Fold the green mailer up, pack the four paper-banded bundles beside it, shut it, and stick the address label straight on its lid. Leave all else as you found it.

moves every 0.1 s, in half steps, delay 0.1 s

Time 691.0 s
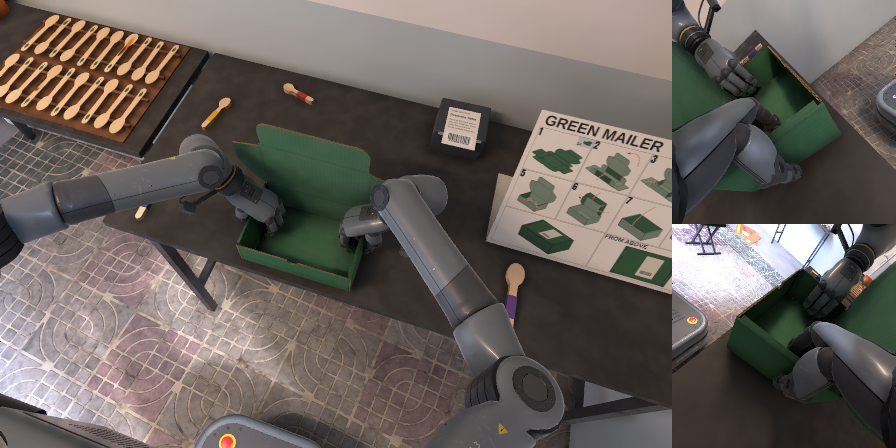C561 R511712351505600493403506522003t517536622i524556622m506556624r487554620e552644263 L458716364499600500404499529024t517484624i525440625m506447623r487447620e367644318

Rt506531486i498480489m500496499r500494497 L495456497494500478500m500499499
L493460500491500472500m500504500r500502499
L492470502489500466500m500506500r500503498
L490478501490498464500r500505497
L490484501489498463500m500506499e521532496
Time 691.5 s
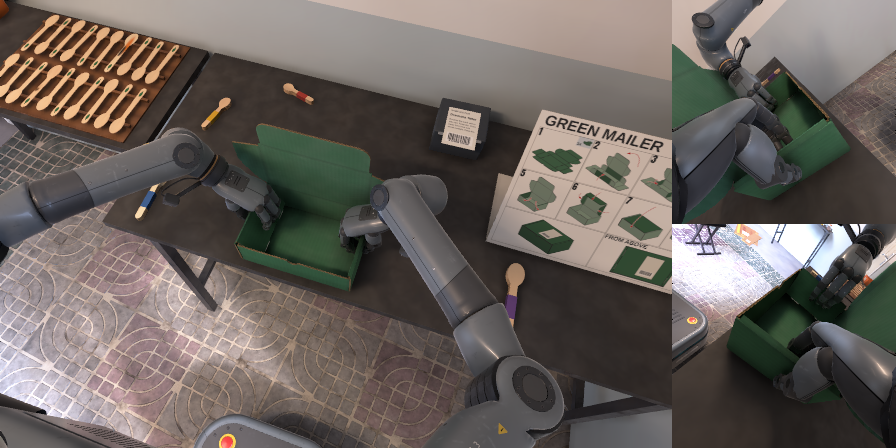C561 R511712351505600493403506522003t517536623i524555622m506556624r487554620e552644263 L458706364521598494407522529028t517486624i525439625m506444624r487447619e361645315

L490486501489500463500m500507498
L490490501489500463500m500507498r500501500
L488494500489500463500r500498502
L487496502489500463500
L487496502489500463500
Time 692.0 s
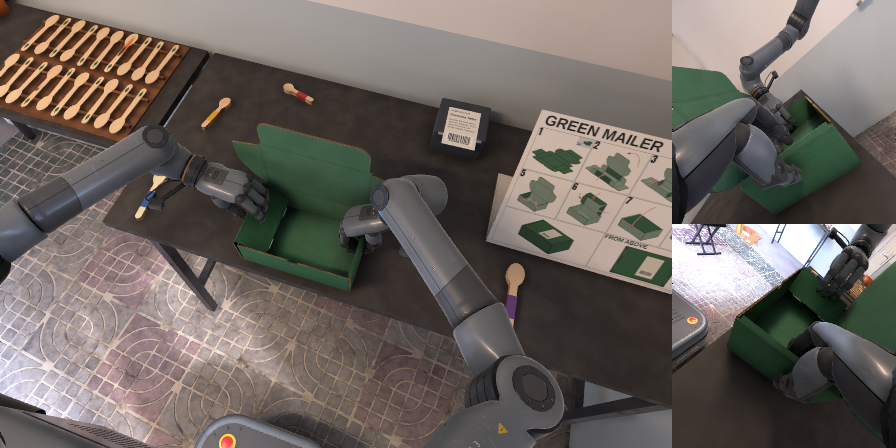C561 R511712351505600493403506522003t517536623i524555622m506556624r487553620e552643263 L456702364552584484420555524027t517488624i525439625m506449623r487450618e359654309

L488496500489500463500
L488498500491500463500
L488498500491500463500
L491500499491500467500e577526519
L497500498493500480500m500496500r500499500e567514520
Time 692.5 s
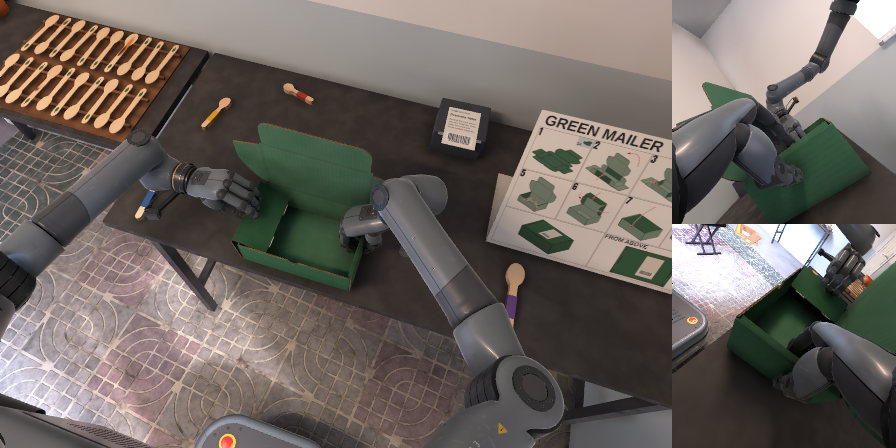C561 R511712351505600493403506522003t517536623i524555622m506556624r487553620e552643263 L453700365578559477444581517028t517489624i525439625m506450623r487448619e365664306

Lm500494499
Lm500492500
Lm500495499
L499500497m500501500
Lm500504500
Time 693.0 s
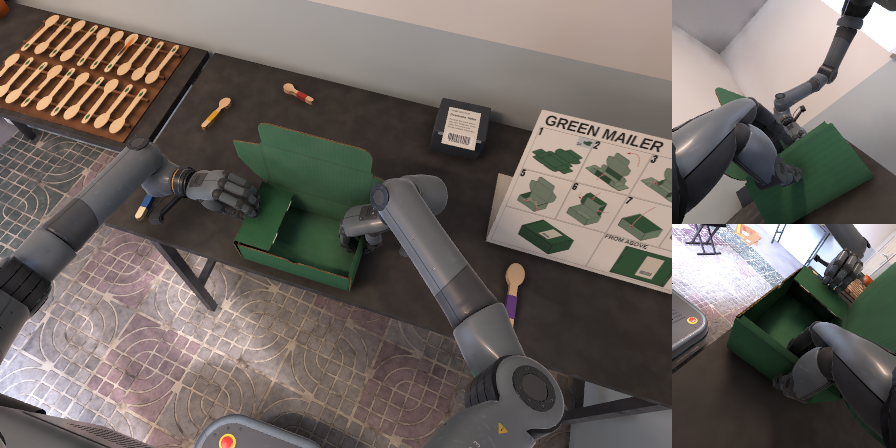C561 R511712351505600493403506522003t517536623i524555622m506556624r487553620e552643263 L453700365582551475451586515031t517488624i525439625m506442623r487447620e368667305

Lm500505501r500501499
L499506497m500503500r500502499
L499516497m500504500
L502520497m500505499
L502524497
